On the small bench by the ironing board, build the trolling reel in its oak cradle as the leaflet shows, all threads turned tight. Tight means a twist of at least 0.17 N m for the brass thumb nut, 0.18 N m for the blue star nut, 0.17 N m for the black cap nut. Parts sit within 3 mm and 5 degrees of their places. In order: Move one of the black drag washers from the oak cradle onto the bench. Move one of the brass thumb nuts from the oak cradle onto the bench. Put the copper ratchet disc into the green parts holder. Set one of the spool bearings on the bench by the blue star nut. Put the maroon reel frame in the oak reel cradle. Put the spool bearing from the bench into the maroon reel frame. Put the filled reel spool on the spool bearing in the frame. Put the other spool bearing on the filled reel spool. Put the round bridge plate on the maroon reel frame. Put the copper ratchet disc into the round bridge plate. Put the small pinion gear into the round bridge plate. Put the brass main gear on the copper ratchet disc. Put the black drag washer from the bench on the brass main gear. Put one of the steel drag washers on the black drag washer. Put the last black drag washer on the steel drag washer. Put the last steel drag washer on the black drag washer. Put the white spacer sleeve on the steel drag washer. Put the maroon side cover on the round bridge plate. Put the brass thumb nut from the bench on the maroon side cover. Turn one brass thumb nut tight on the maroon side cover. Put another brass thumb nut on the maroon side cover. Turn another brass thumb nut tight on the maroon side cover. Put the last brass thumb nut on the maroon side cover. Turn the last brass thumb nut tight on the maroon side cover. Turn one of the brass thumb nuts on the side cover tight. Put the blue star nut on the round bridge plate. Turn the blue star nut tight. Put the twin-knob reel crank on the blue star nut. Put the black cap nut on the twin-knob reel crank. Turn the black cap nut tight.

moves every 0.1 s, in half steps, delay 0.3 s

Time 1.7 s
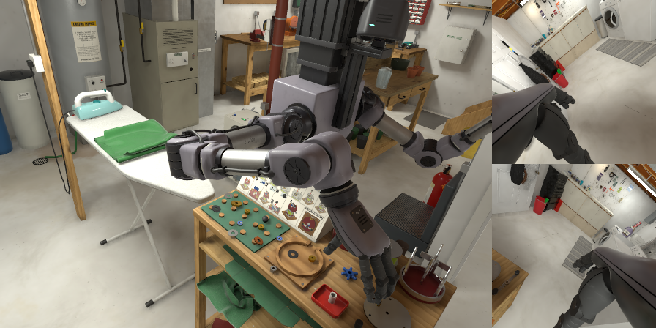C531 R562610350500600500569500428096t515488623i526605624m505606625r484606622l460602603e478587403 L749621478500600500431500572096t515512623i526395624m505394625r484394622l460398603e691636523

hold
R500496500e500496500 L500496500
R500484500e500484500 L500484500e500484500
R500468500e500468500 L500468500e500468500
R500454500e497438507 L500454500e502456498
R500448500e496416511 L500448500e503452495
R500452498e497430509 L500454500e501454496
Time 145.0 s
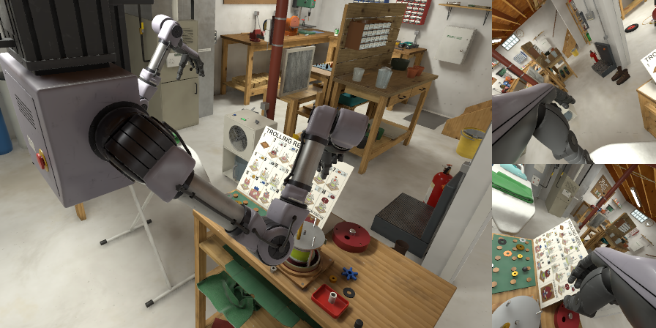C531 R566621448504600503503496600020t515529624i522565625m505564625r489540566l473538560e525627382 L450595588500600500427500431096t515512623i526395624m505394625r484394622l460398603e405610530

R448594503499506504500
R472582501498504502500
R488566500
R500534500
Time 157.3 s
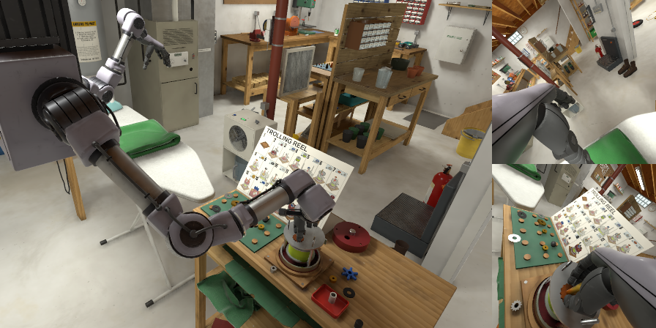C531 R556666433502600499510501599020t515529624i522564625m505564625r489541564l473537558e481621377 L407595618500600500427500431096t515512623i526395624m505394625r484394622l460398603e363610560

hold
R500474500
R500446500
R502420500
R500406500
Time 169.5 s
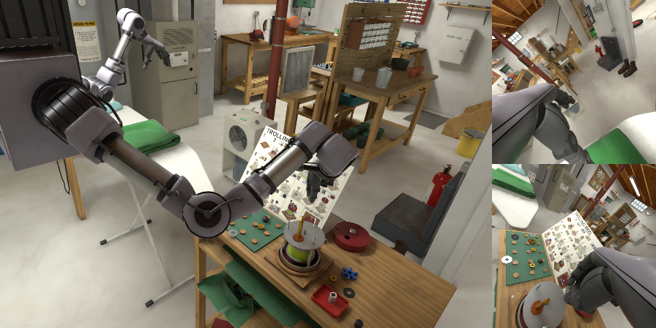C531 R560631434500600501504499600010t515534624i522559625m505560625r488543555l472540550e491608380 L407595618500600500427500431096t515512623i526395624m505394625r484394622l460398603e363610560

R501594508498480500500
R499616504
R500612500
R500588500
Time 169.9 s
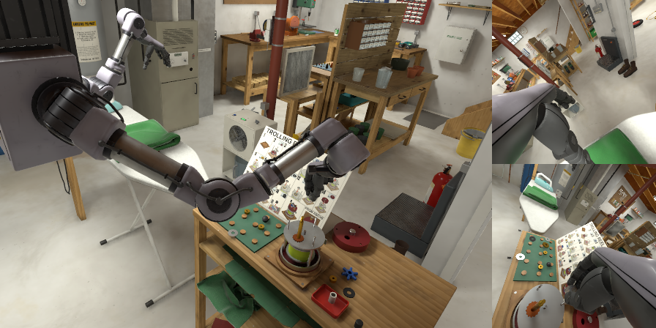C531 R561634438500600501479499598010t515534624i522559625m505560625r488543555l472540550e495608393 L408595618500600500427500431096t515512623i526395624m505394625r484394622l460398603e363610560

R500566498
R500534500
R502512500
hold
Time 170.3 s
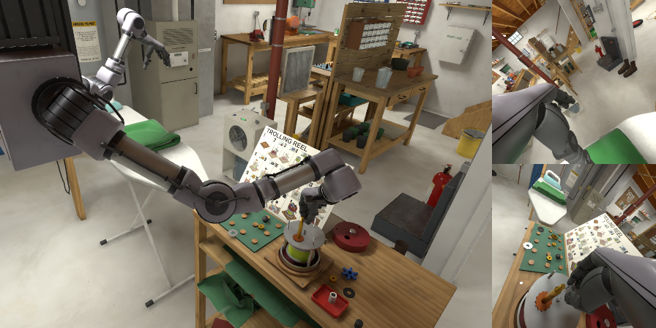C531 R561657438499600500475500597010t515534624i522559625m505560625r488543555l472540550e493614398 L407595618500600500427500431096t515512623i526395624m505394625r484394622l460398603e363610560

hold
hold
hold
hold
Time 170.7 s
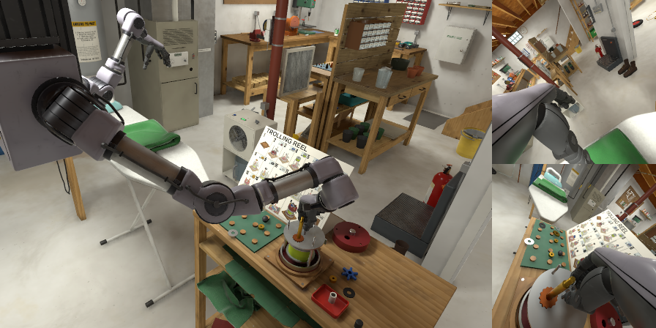C531 R561661438500600500475500597010t515534624i522559625m505560625r488543555l472540550e492614399 L407595618500600500427500431096t515512623i526395624m505394625r484394622l460398603e363610560

R499506496
R499514492500500498500
R499518494
R500518498
R500520500
R500518502t500510497i500495498m500496498
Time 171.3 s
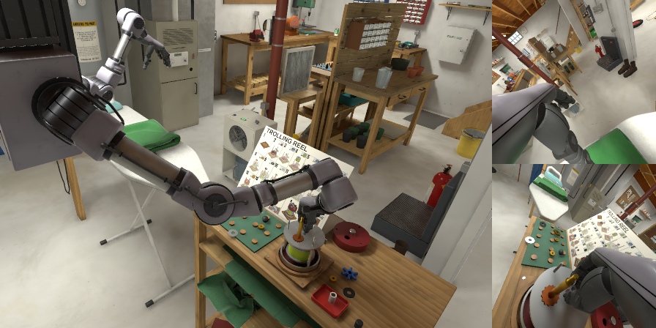C531 R561663437500600500475500597010t515534624i522559625m505560625r488543555l472540550e492615398 L407595618500600500427500431096t515512623i526395624m505394625r484394622l460398603e363610560

R500510502t500503499i500498499m500499499
Rt500499500i500501500m500501500
hold
Ri500501500m500501500
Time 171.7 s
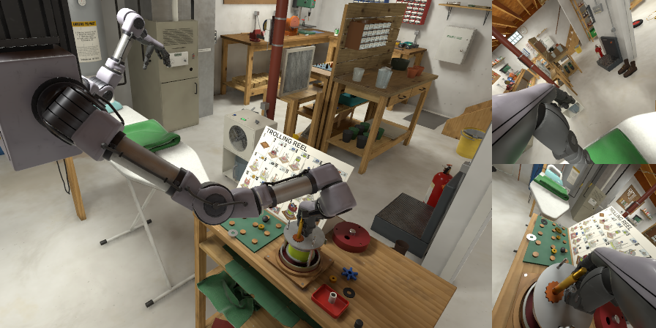C531 R561667437500600500475500597011t515534624i522559625m505560624r488543555l472540550e491616399 L407595618500600500427500431096t515512623i526395624m505394625r484394622l460398603e363610560

Rt500500499i500501500m500502500
Rt500498500i500503500m500503500
Rt500497500
hold
Ri500501500r500500501l500500501
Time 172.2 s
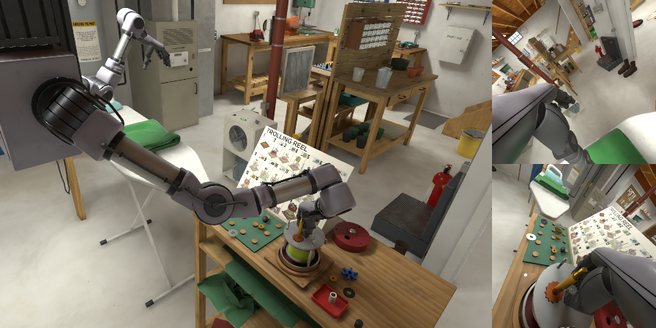C531 R561667437500600500475500597015t515531624i522561625m505562625r488543555l472540550e491616399 L407595618500600500427500431096t515512623i526395624m505394625r484394622l460398603e363610560

Ri500501500r500499505l500499504
Ri500501500m500501500l501498506
Ri500501500r500499505l501498506
Rr500499505l500499505
Rr500499505l500499503
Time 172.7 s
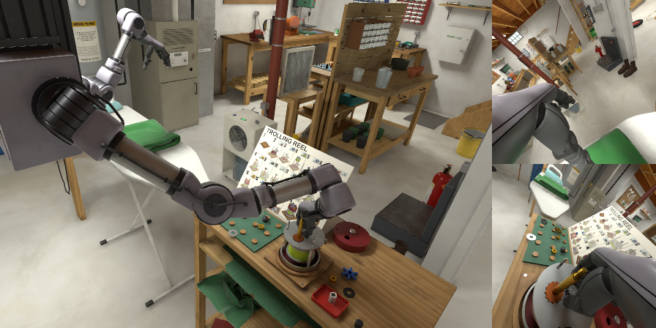C531 R561667437500600500475500597020t515529624i522564625m505564625r488542557l472540552e491616399 L407595618500600500427500431096t515512623i526395624m505394625r484394622l460398603e363610560

R500496500r500499504
R500478500
R499458504t500498500i500503500m500502500
R497450531498500502500t500496500i500505500m500505500
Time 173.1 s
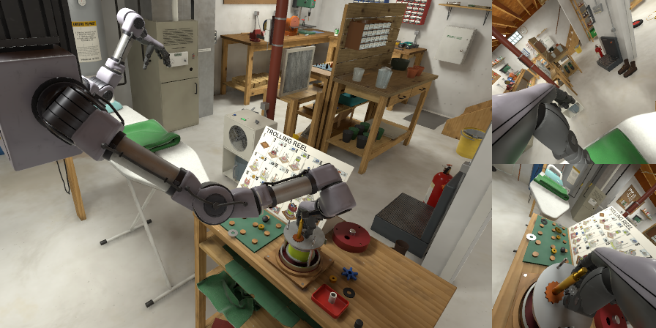C531 R561667437500600500475500597021t515529624i522564625m505565625r489541564l473538558e491616399 L407595618500600500427500431096t515512623i526395624m505394625r484394622l460398603e363610560

R492452562496500503500t500496500
R489464591494500503500m500503501
R487478602494500501500
R486486608494500501500
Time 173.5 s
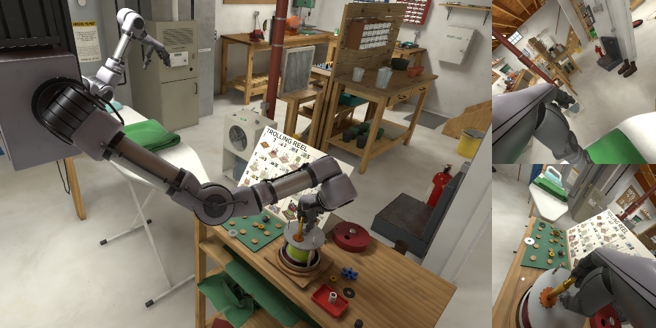C531 R560660439500600499475501597024t515527624i522567625m505566625r489540565l473537559e492615399 L407595618500600500427500431096t515512623i526395624m505394625r484394622l460398603e363610560

R484486608494500501500
R476484610494500503500
R467484605494500503500
R454484597492500501500
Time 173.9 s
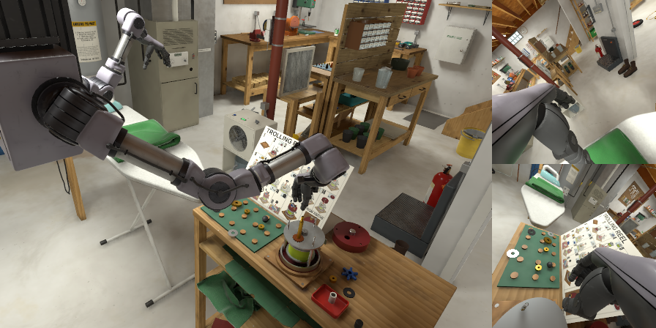C531 R558654459499600496475504597030t515525624i522569625m505570626r489540566l473537559e492614415 L407595618500600500427500431096t515512623i526395624m505394625r484394622l460398603e363610560

R443484591492500501500
R429486581494500501500
R421486570494502503500
R409486562494502503500
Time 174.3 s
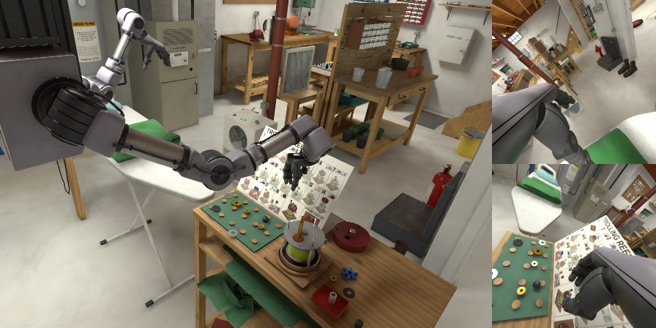C531 R551651481497600491475508597030t515525624i522569625m505569626r489540566l473537559e489612432 L408595618500600500427500431096t515512623i526395624m505394625r484394622l460398603e363610560

R404486555494500503500
R403494547494500503500
R402504545494500503500
R413530539494500503500
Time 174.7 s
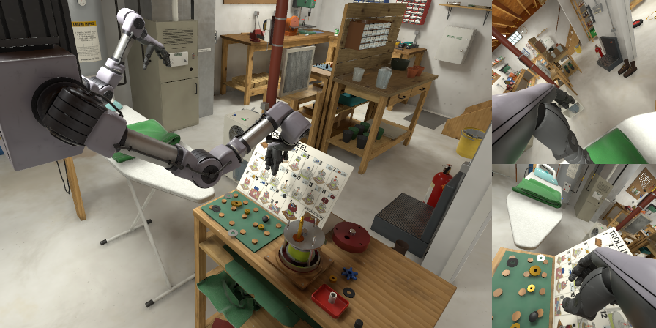C531 R535648496496599487476512596030t515525624i522569625m505569626r489540566l473537559e479619442 L407595618500600500427500431096t515512623i526395624m505394625r484394622l460398603e363610560

R429558534494500503500
R453584522
R476602512
R492606501
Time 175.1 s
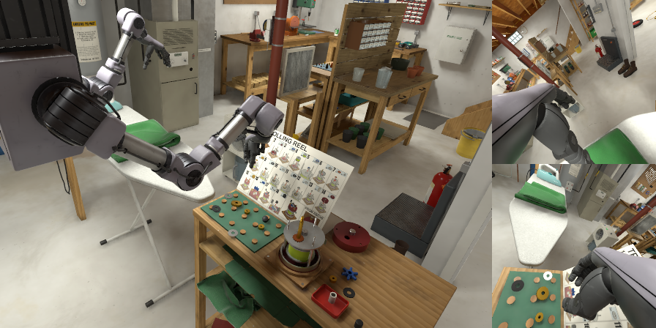C531 R515649505495598483476515596030t515525624i522569625m505569626r489540566l473537559e465628449 L407595618500600500427500431096t515512623i526395624m505394625r484394622l460398603e363609560

R498602500
R500582500
R500562500
R500530500
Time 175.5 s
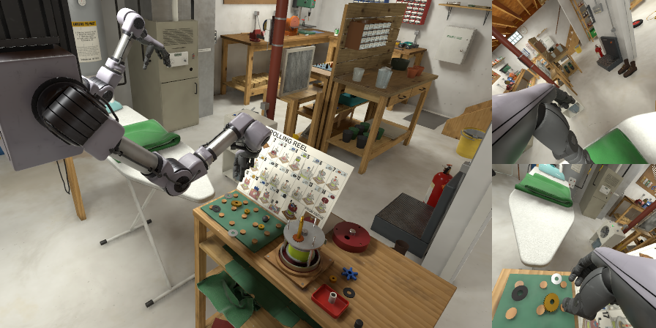C531 R508669508493598481476517596030t515525624i522569625m505569626r489540566l473537559e457633449 L408595618500600500427500431096t515512623i526395624m505394625r484394622l460398603e363610560

hold
R502500500
hold
hold
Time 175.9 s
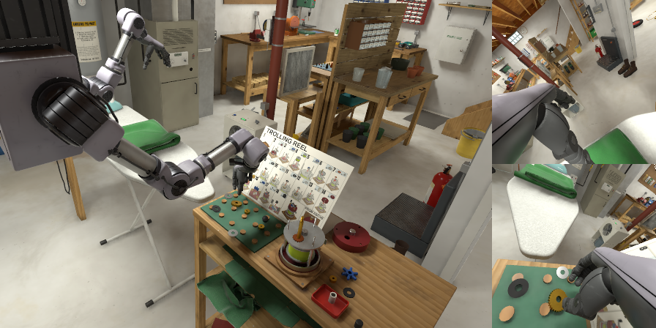C531 R508682508493598481476517596030t515525624i522569625m505569626r489540566l473537559e456635448 L407595618500600500427500431096t515512623i526395624m505394625r484394622l460398603e363610560

hold
hold
R499516496
R497532492
R494542491
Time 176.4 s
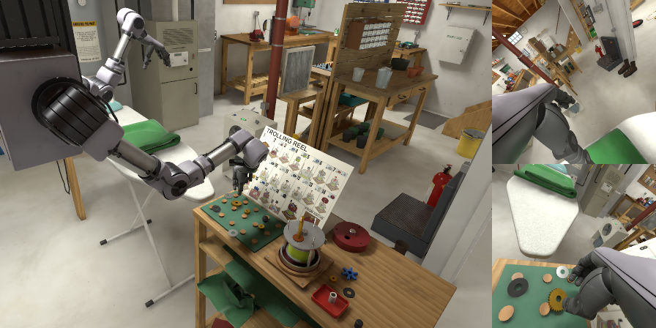C531 R508682508494598481476517596030t515525624i522569625m505569626r489540566l473537559e456635448 L407595618500600500427500431096t515512623i526395624m505394625r484394622l460398603e363610560

R494542491
R497534492
R499524494
R500512498
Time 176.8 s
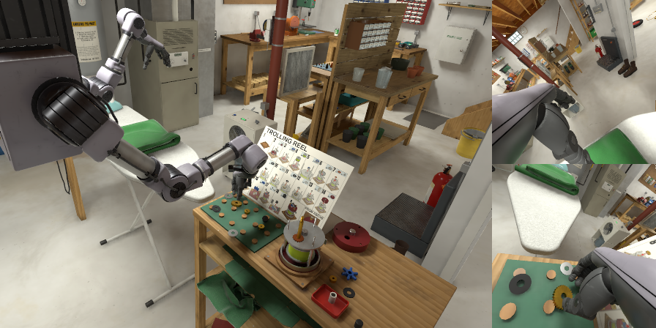C531 R507689507493598481476517596030t515525624i522569625m505569626r489540566l473537559e455636446 L407595618500600500427500431096t515512623i526395624m505394625r484394622l460398603e363610560

hold
hold
R500500500t500502500i500499500m500498500
Rt500505500i500496500m500494500
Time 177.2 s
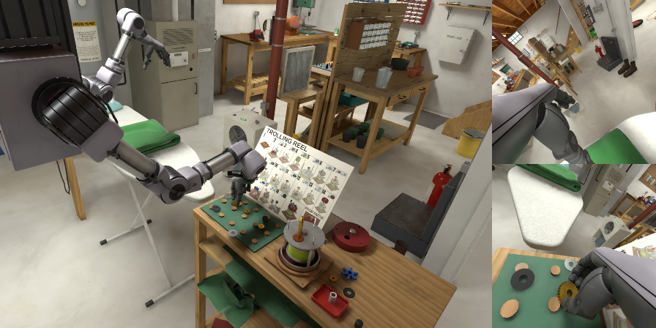C531 R507693506494598481476517596030t515525624i522569625m505569626r489540566l473537559e455637445 L407595618500600500427500431096t515512623i526395624m505394625r484394622l460398603e363610560

hold
Rt500505500i500496500m500494500
Rt500500499i500496500m500500499
Ri500496500m500500499
Rt500500499i500496500
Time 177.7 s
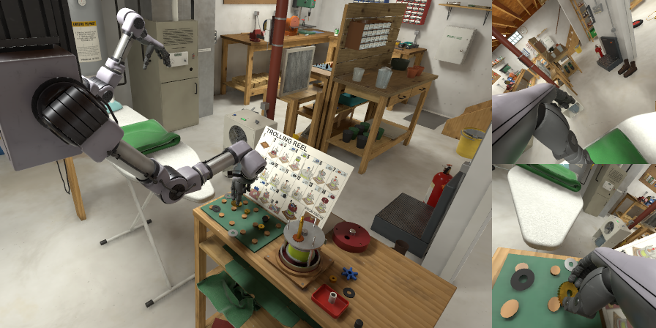C531 R507693506494598481476517596025t515526625i522567625m505567626r489540566l473537559e455637445 L407595618500600500427500431096t515512623i526395624m505394625r484394622l460398603e363610560

Ri500501500m500499499
Rt500507499i500498499m500496499
Rt501513497i500495498m500493498r500500497l500500498
Rt501518496i499492498m500491497
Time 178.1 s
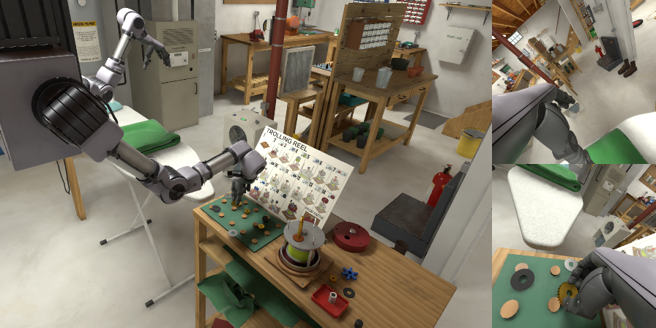C531 R507693506494598481476517596024t515526624i522563625m505567626r489540566l473537559e455637445 L407595618500600500427500431096t515512623i526395624m505394625r484394622l460398603e363610560

Rt501513497i500495498m500493497r500500497l500500497
Rr500500497
Rl500500498
Ri500495499m500493498r500500497l500500498
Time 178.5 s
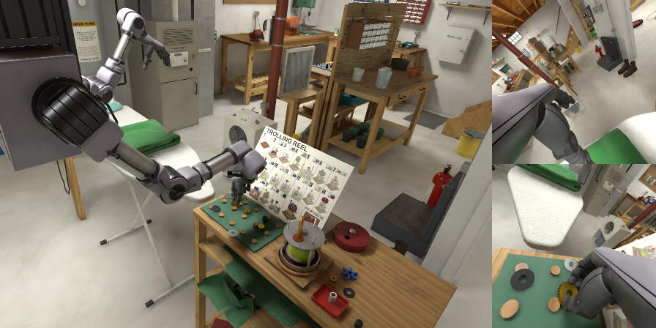C531 R507693506494598481476517596024t515526624i522563625m505567626r489540563l473537558e455637445 L407595618500600500427500431096t515512623i526395624m505394625r484394622l460398603e363610560

R500498500
R500480500r500501497l500501498
R500454500
R504424497500502500500
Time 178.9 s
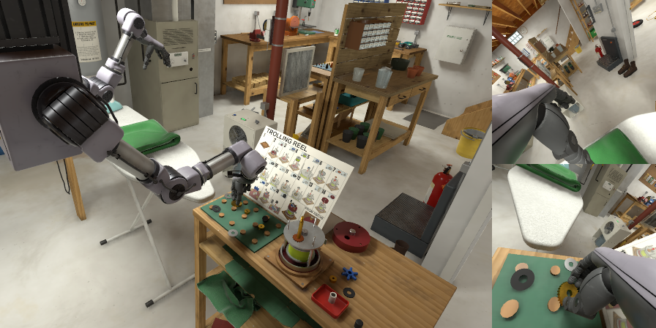C531 R507693506494598481476517596024t515526624i522563625m505567625r489540560l473537555e455637445 L407595618500600500427500431096t515512623i526395624m505394625r484394622l460398603e363610560

R508412488500508500500i500494498r500501498l500501498
R521424468500520498500t501515496i499493498m500492497
R532450452502532498500t502517496m500491497r500501499
R537464441502538498500t502518495i499492498m500491496l500501499
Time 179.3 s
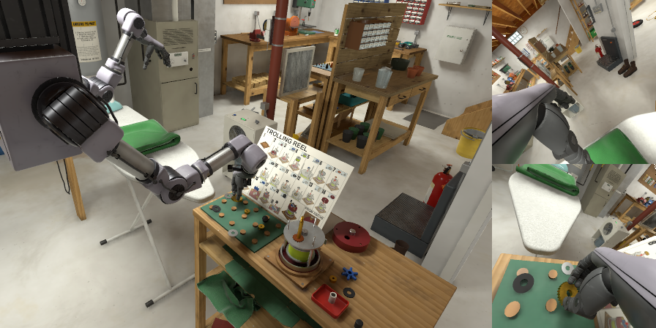C531 R507684506494598482477517596024t515526624i522563625m505567626r488541557l473538553e454637445 L407595618500600500427500431096t515512623i526395624m505394625r484394622l460398603e363610560

R539466441501538496500r500501500
R539468443501538496500
R539468443501540496500
R539468441501540496500
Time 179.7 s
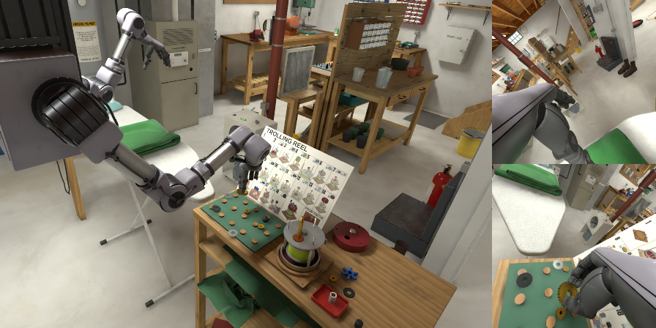C531 R513672497492598484496516599024t515527624i522563625m505567626r488542556l472539551e456640438 L407595618500600500427500431096t515512623i526395624m505394625r484394622l460398603e363610560

R539468441501538496500
R539468441501538496500
R539468443501538496500
R537468443501538496500
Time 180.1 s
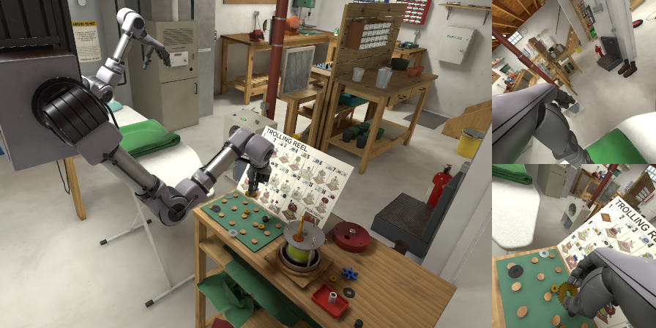C531 R521665485491599488525514596023t515527624i522563625m505567626r488543556l472540551e459643426 L407595618500600500427500431096t515512623i526395624m505394625r484394622l460398603e363609560

R539468443501538494500
R539468443501538494500
R537470443501538496500
R537468443501538496500
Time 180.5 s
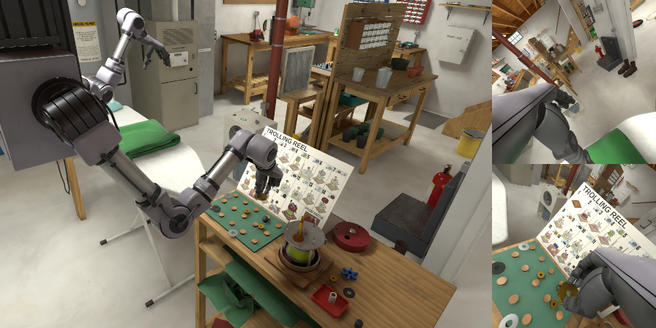C531 R529658473491599491550512586023t515527624i522563625m505567626r488543556l472540551e463643414 L407595618500600500427500431096t515512623i526395624m505394625r484394622l460398603e362610560

R537468441501538496500
R537468441501540496500
R539468441499540494500
R539466443499538494500
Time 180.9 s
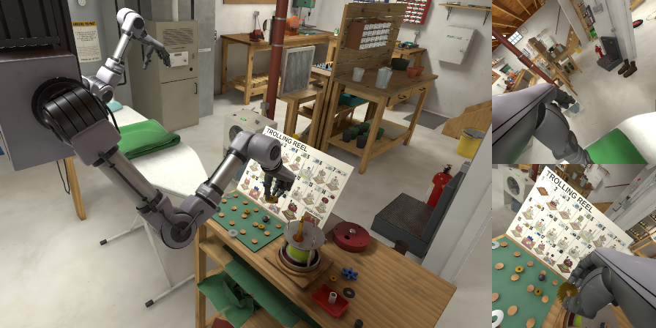C531 R537652461493600494572509568023t515527624i522563625m505567626r488543556l472540551e468640403 L407595618500600500427500431096t515512623i526395624m505394625r484394622l460398603e362610560

R537466443501538496500
R537468441501540496500
R537470443501538496500
R537470443501538494500
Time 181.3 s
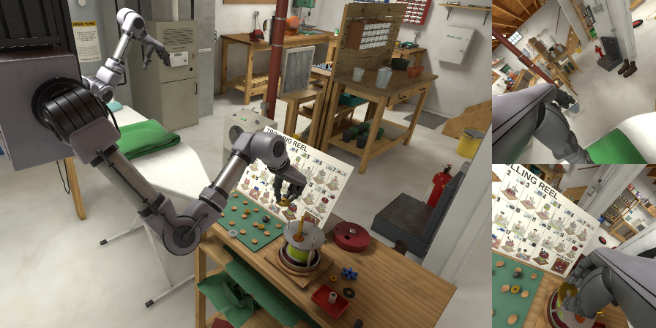C531 R545645449495600497589506546023t515527624i522563625m505567626r488543556l472540551e472636393 L407595618500600500427500431096t515512623i526395624m505394625r484394622l460398603e362610560

R533476446501534494500
R522504464499524496500
R511532484500512500500
R502530498500504500500
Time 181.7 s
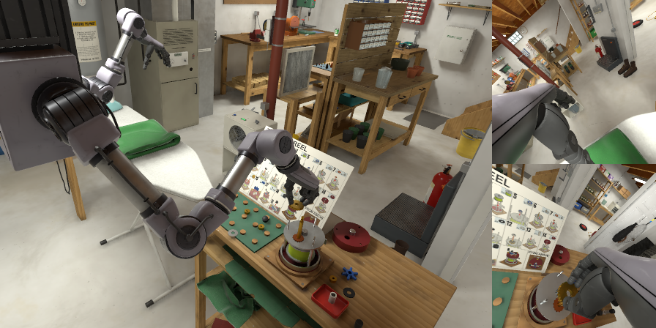C531 R553638437498600499598502519023t515527624i522563625m505567626r488543556l472540551e476630385 L407595618500600500427500431096t515512623i526395624m505394625r484394622l460398603e362610560

R500512498
hold
hold
hold
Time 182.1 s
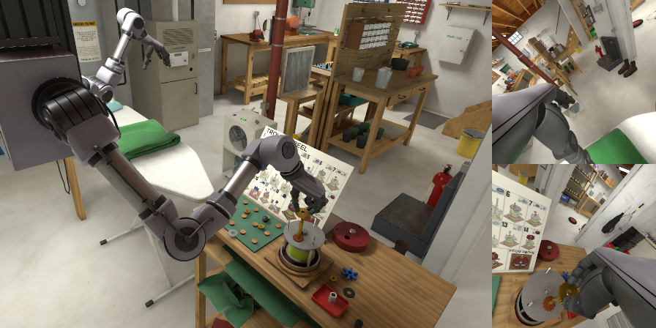C531 R556641432499600500600501507023t515527624i522563625m505567626r488543556l472540551e476630383 L407595618500600500427500431096t515512623i526395624m505394625r484394622l460398603e363610560

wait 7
R504506501502500502500
R507512503504500501500
R504520501
R500524500
R500528500
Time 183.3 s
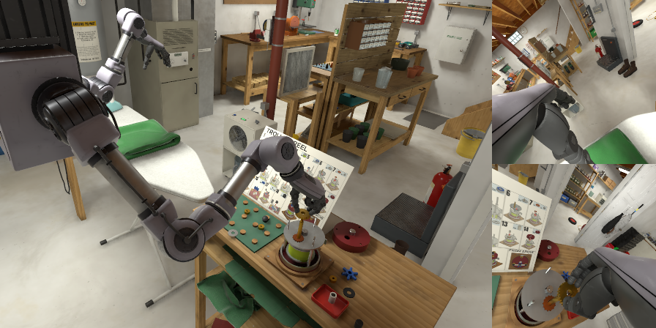C531 R556642432499600500600501507023t515527624i522563625m505567626r488543556l472540551e476630382 L407595618500600500427500431096t515512623i526395624m505394625r484394622l460398603e363610560

R502532500
R500542500
R498556500
R494580499
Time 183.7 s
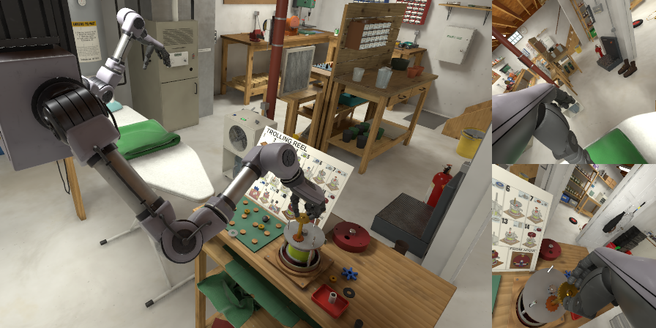C531 R557647432499600501600501507023t515527624i522563625m505567626r488543556l472540551e474631382 L407595618500600500427500431096t515512623i526395624m505394625r484394622l460398603e363610560

R489602498
R492506501500500500500
hold
hold
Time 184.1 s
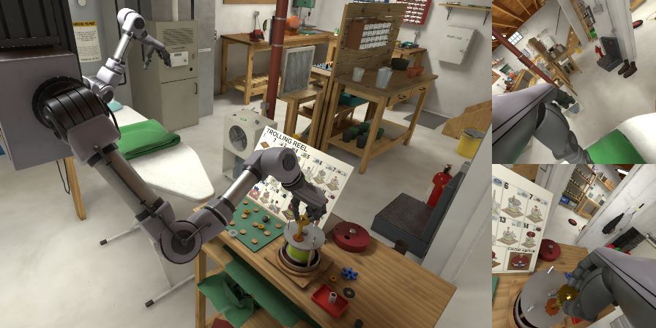C531 R559649433501600502600499508024t513520624i521558623m505561623r488543556l472540551e473632383 L408595618500600500427500431096t515512623i526395624m505394625r484394622l460398603e362609560

hold
hold
R500508500
R498506500
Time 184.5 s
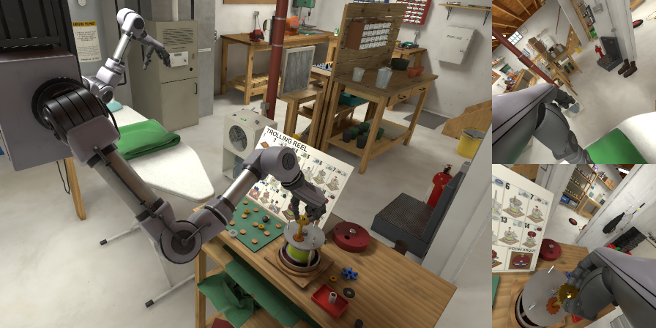C531 R558648433500600502600500508024t514524624i522561625m505565625r488543556l472540551e473632383 L408595618500600500427500431096t515512623i526395624m505394625r484394622l460398603e363610560

R498504500
R498502500
R498500498
R498496500
R500484500
R500470500
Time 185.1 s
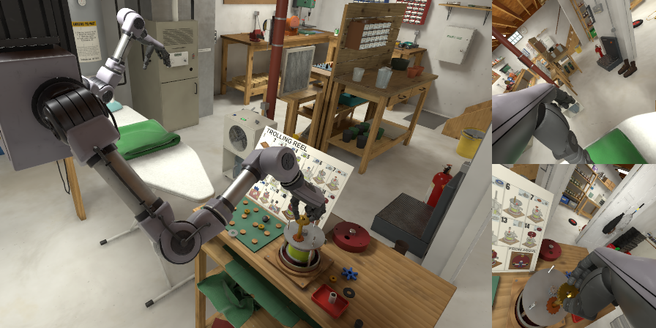C531 R557648433501600502600499508024t514525624i522562625m505565625r488543556l472540551e473632383 L407595618500600500427500431096t515512623i526395624m505394625r484394622l460398603e363610560

R500464500
R500472500
R500484500
hold
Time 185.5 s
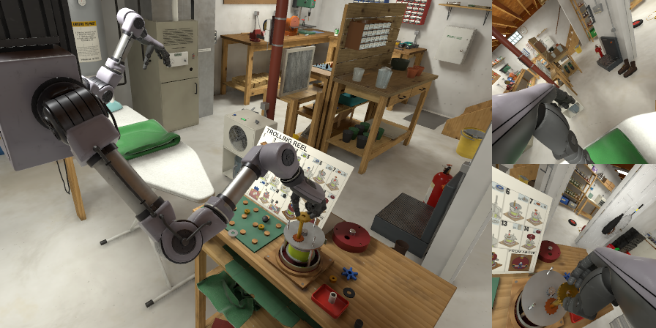C531 R557644433501600502600499508023t514526624i522562625m505566625r488543556l472540551e474631382 L407595618500600500427500431096t515512623i526395624m505394625r484394622l460398603e363609560

hold
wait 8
R500502498505500505500
R499504496508502509500
R499510496
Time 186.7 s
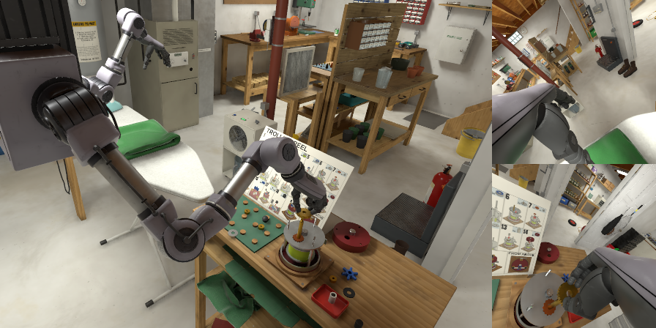C531 R557642433501600502600499508023t514526624i522562625m505566625r488543556l472540551e476630382 L407595618500600500427500431096t515512623i526395624m505394625r484394622l460398603e363609560

R500516498502500502500
R500524500
R502528498
R500532500
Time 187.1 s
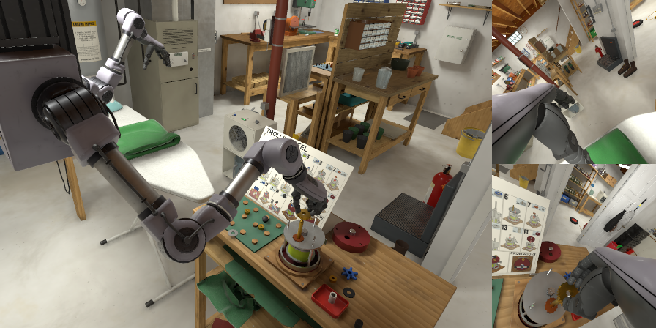C531 R557643432497600505600502507023t514526624i522562625m505566625r488543556l472540551e476628380 L408595618500600500427500431096t515512623i526395624m505394625r484394622l460398603e363609560

R500532500
R500540500
R500550500
R500554500
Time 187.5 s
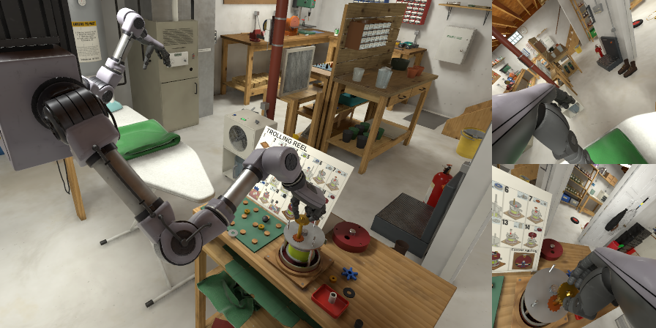C531 R557648432497600506600503507023t514526624i522562625m505566625r488543556l472540551e474630379 L407595618500600500427500431096t515512623i526395624m505394625r484394622l460398603e362609560

R500552500
R500540500
R500528500t502518495
R500512502t502513497i500496498m500494498r500499502l500500502
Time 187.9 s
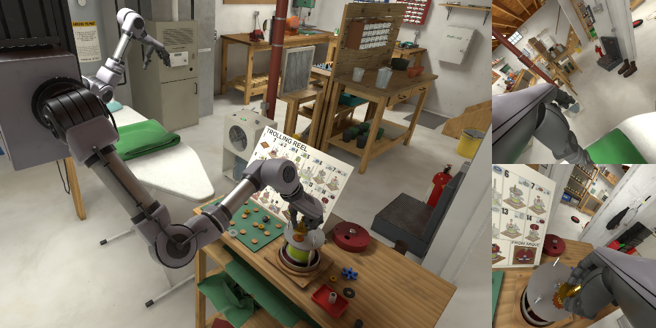C531 R557658432497600505600503507023t514526624i522562625m505566625r488543556l472540551e471634381 L407595618500600500427500431096t515512623i526395624m505394625r484394622l460398603e363609560

Rt501505499i500503500m500500499r500497506l501498505
R498506500500500502500t501499500i501507500m500504500r500499507l501497506
Ri501508501m500505501r500499506l500499505
Rt500498500i501509501m500504501r500499505l500500504
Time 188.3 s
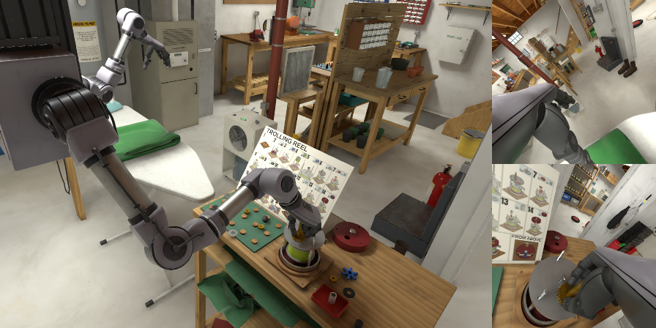C531 R557664432497600506600502507023t514525625i522562625m505565625r488543556l472540551e468636382 L408595618500600500427500431096t515512623i526395624m505394625r484394622l460398603e363609560

Ri501510502
R500504500t500499500i501510502
Ri501510502
hold
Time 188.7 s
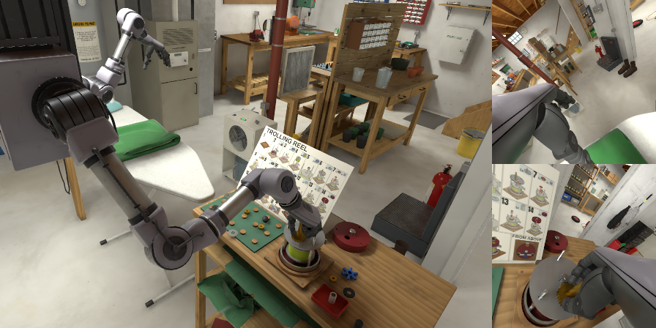C531 R557664432497600506600503507028t515525624i522565624m505570625r489541564l473538558e468636381 L408595618500600500427500431096t515512623i526395624m505394625r484394622l460398603e362610560

Ri501511502
Ri501511502
Ri501509502
Ri501508501
